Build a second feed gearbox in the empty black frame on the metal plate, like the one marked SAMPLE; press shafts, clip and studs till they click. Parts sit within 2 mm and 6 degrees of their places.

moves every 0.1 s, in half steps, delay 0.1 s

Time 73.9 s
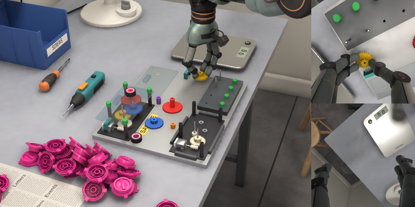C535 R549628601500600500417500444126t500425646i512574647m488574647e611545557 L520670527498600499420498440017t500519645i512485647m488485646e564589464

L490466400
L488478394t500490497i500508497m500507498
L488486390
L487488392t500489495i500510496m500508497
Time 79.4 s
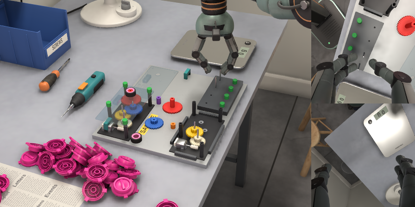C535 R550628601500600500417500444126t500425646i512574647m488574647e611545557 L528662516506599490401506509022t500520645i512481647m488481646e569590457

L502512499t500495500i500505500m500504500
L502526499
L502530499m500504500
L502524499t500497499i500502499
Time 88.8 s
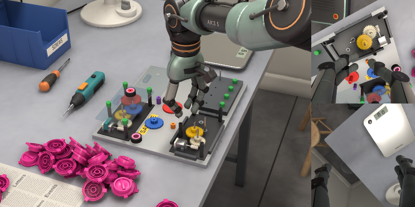C535 R549628601500600500417500444126t500425646i512574647m488574647e611545557 L506664476499600500426499432018t500518646i512483647m488483646e550577414

L464528512508438494500
L474530509508454497500
L488520504504476499500
L497508500
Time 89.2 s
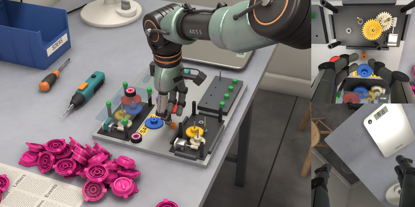C535 R549628601500600500417500444126t500425646i512574647m488574647e612545557 L499670478503600506459507409018t500518646i512483647m488483646e545578419

L503500500501498502500
hold
L503498498500500500500
hold
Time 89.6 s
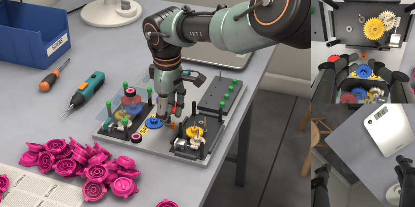C535 R550628601500600500417500444126t500425646i512574647m488574647e612545557 L499670478502600507461507408018t500518646i512483647m488483646e545578419

hold
L503506500
L503516500
L503520500
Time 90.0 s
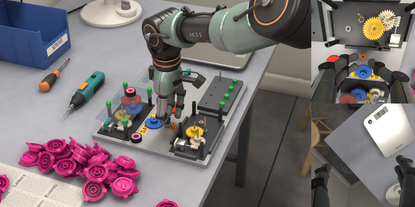C535 R549628601500600500417500444126t500425646i512574647m488574647e612545557 L499671478503600507461507408018t500518646i512483647m488483646e545579420

L502518499
hold
hold
hold
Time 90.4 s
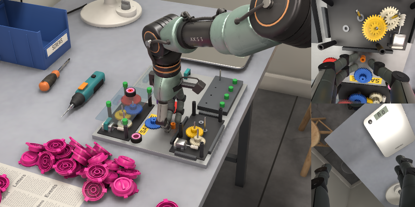C535 R550628601500600500417500444126t500425646i512574647m488574647e612545557 L499675478503600507461507408018t500518646i512483647m488483646e546580422

Lt500495500i500505500m500504500
Lt500494500i500506500
Lt500494500i500506500m500504501
Lt500494499i500506499m500505500
Lt500494500i500506500m500505500
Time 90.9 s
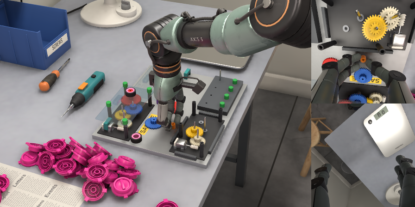C535 R550628601500600500417500444126t500425646i512574647m488574647e612545557 L499675478503600507461507408008t500512646i512488647m488487647e546580422

Lt500499500i500501500m500506500
Li500501499m500505500
Lt500498499i500504499m500503500
Lt500494498i500506498m500501499
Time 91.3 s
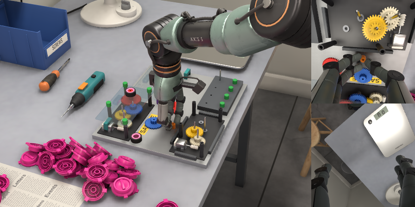C535 R550628601500600500417500444126t500425646i512574647m488574647e612545557 L499675478503600507461507408003t500511646i512489647m488493647e546580422

hold
Lm500500499
hold
L503496500
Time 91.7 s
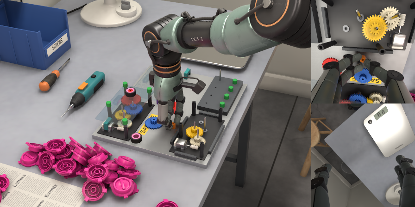C535 R549628601500600500417500444126t500425646i512574647m488574647e612545557 L499675478503600507461507408001t500510646i512489648m488494646e546580422

L503478500500502500500
L506460498500510500500
L514454495500530500500
L524458492500552500500
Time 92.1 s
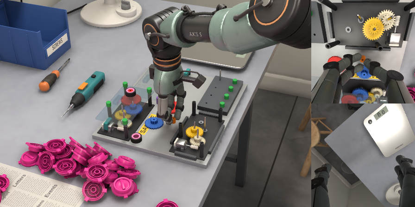C535 R549628601500600500417500444126t500425646i512574647m488574647e612545557 L499670478503600506456507411001t500510646i512489648m488494646e545579420

L530466493500566500500
L532476493500570500500
L531484495500568500500
L531488495500568500500
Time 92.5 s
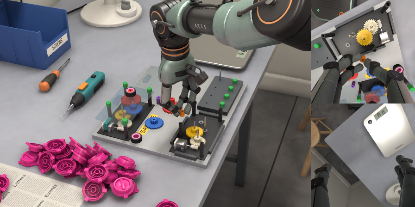C535 R550628601500600500417500444126t500425646i512574647m488574647e612545557 L505664477505600505421507439001t500510646i512489648m488494646e545576414

L532490493500568500500
L532490493500570500500
L531490495500568500500
L532492493500570500500
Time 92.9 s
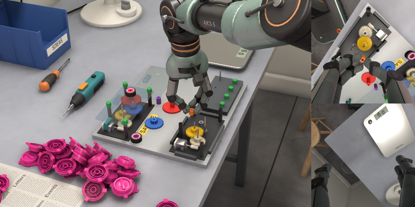C535 R550628601500600500417500444126t500425646i512574647m488574647e612545557 L511662476507600501402507484001t500510646i512489648m488494646e548576412

L531492495500568500500
L530494493498568501500
L526500495500556500500
L521504494499542498500
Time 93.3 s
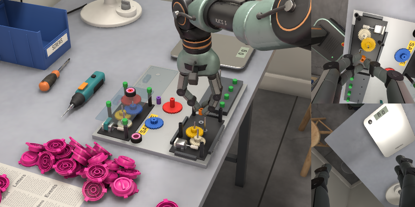C535 R550628601500600500417500444126t500425646i512574647m488574647e612545557 L517661474506600498405507531001t500510646i512489648m488494646e551577411

L512502496500522500500
L504500499500508500500
L503498500500502500500
L503498500
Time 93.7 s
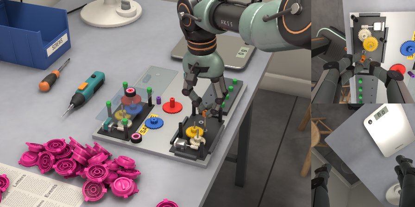C535 R550628601500600500417500444126t500425646i512574647m488574647e612545557 L518662474507600497410507544001t500510646i512489648m488494646e554577411

hold
hold
L503500500497500500500
L503502500496500498500
L501504502
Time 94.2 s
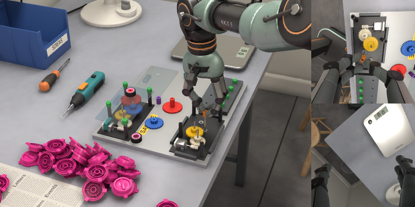C535 R550628601500600500417500444126t500425646i512574647m488574647e611545557 L519662474507600496411508544001t500510646i512489648m488494646e554578412

L502506499
L502508499
L503510500
L503516500
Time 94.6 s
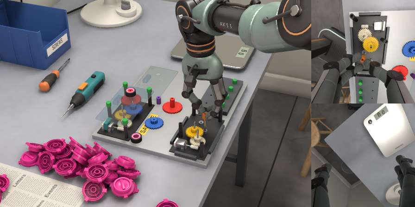C535 R550628601500600500417500444126t500425646i512574647m488574647e611545557 L518664474508600495411509544001t500510646i512489648m488494646e554579413

L503524500
L502526499
L502526499
L502524499
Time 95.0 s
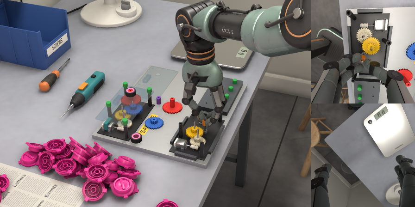C535 R550628601500600500417500444126t500425646i512574647m488574647e611545557 L519669474508600495411509544001t500509646i512489648m488494646e556580416

L503518500
L503508500
hold
hold
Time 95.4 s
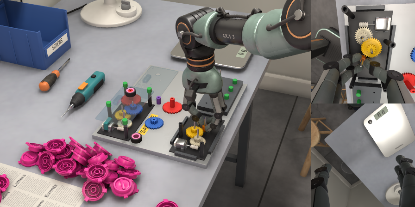C535 R550628601500600500417500444126t500425646i512574647m488574647e611545557 L519672474508600495411509544001t500509646i512489648m488494646e557582418

Lt500497499i500505498
Lt500499500i500502500
Lt500501500i500499500m500499500
Lt500502500i500498500m500497500
Lt500503499i500497499m500496500
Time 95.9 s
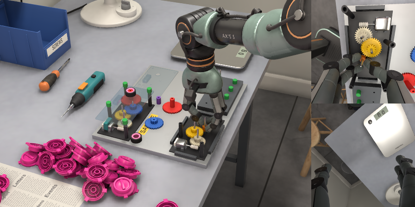C535 R550628601500600500417500444126t500425646i512574647m488574647e611545557 L519672474508600495411509544002t500510646i512488648m488494646e557582418

Lt500504499i500496499m500495500
Lt500511500i500490499m500488501
Lt500511500m500487501
hold
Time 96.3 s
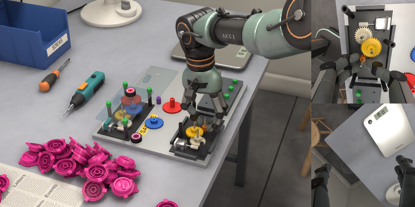C535 R550628601500600500417500444126t500425646i512574647m488574647e611545557 L519672474508600495411509544013t500516645i512483647m488487646e557582418

hold
hold
hold
L502496499
L502478499
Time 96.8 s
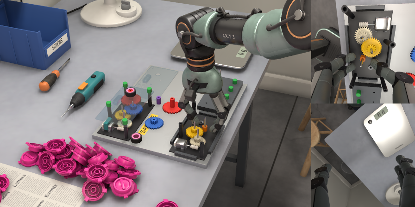C535 R550628601500600500417500444126t500425646i512574647m488574647e611545557 L519672474508600495411509544029t500524645i512477647m488477647e557582418

L502458499500498500500
L491438502500488500500
L479434506501472502500
L463456510501454504500
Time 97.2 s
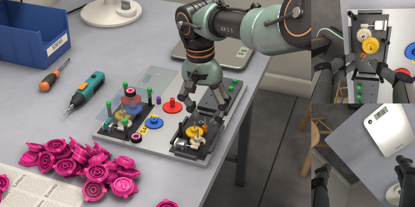C535 R550628601500600500417500444126t500425646i512574647m488574647e611545557 L518665474508600495409509541030t500524645i512477647m488477647e554579414

L452488513502438506500
L446510515502430506500
L446518515502430506500
L446522515500430507500
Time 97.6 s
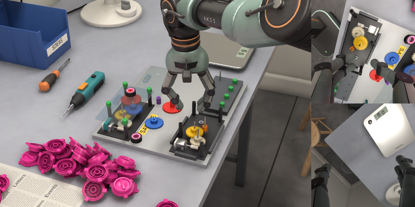C535 R549628601500600500417500444126t500425646i512574647m488574647e611545557 L509661477505600499400506503030t500524645i512477647m488477647e547577414

L446524515499432508500
L448524517498430507500
L449524515498432507500
L458520514498444507500
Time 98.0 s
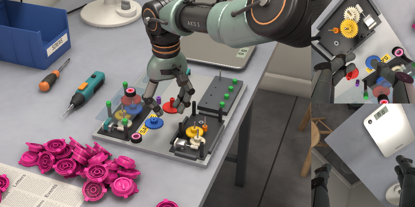C535 R550628601500600500417500444126t500425646i512574647m488574647e612545557 L497666480501600500411501455030t500524645i512477647m488477647e544580423

L470514510498458504500
L484506505500476503500
L493502500500490503500
hold
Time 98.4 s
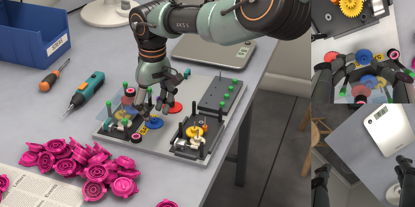C535 R549628601500600500417500444126t500425646i512574647m488574647e612545557 L490670483499600499429498429030t500524645i512477647m488477647e541581430

hold
L503496500500500500500
hold
L503498500
L503508498
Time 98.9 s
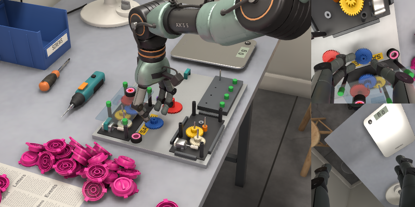C535 R549628601500600500417500444126t500425646i512574647m488574647e612545557 L489670483498600498430498428030t500524645i512477647m488477647e541581430

L503518498
L503522498
L503518500
L503510500
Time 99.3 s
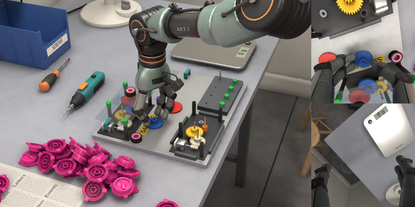C535 R549628601500600500417500444126t500425646i512574647m488574647e612545557 L489674482498600498430498429030t500524645i512477647m488477647e542582432

hold
hold
Lt500496500i500504500m500504500
Lt500495500i500505500m500505500
Lt500495500m500505500
